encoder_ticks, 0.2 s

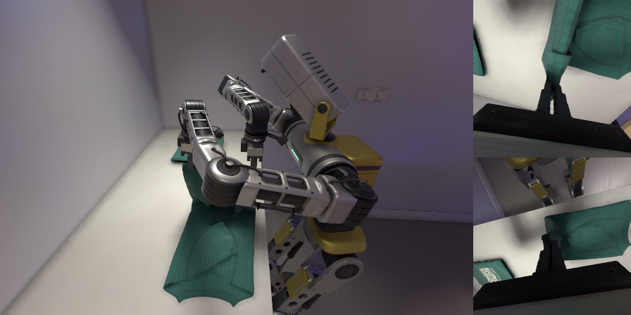R joints 118 18 -84 124 -57 94 114, 237 -40 264, -2 -13 -99, 13 98 -13, 3. L joints 102 4 -81 79 94 -92 69, 453 -75 264, 13 -14 -98, 13 98 -13, 7. Torso joints 386. Base. Camera 346 610 685, -7 -86 -50, -100 7 2
3386,2251,1093,3454,1399,3118,3345,3,3208,2094,1132,2942,3121,997,2833,7,386,0,0,2048

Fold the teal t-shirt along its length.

3386,2182,1077,3397,1387,3116,3351,4,3193,2152,1138,2989,3120,999,2822,6,386,0,0,2048
